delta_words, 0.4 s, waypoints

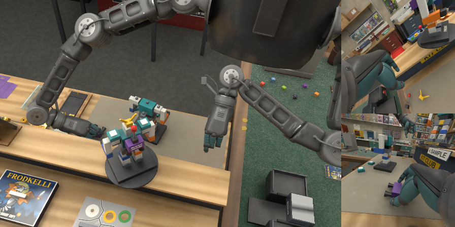R -249 956 735, 41 85 33, 86 -25 -44, 37, tips 16 11 125, 15 82 125, 7 44 74, -10 40 66. L 164 778 562, -4 99 -11, 31 12 94, 21, tips 14 -21 125, 16 -72 126, 6 -43 75, -10 -40 66. Base. Camera 979, 4 75 66, 100 -6 0

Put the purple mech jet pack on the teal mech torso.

R right 1 down 1 tipaway 0 close 11t499507500i500491500m500500500r500500500 L right 1 open 1t500501500i500500500m500500500r500500500 B500500500
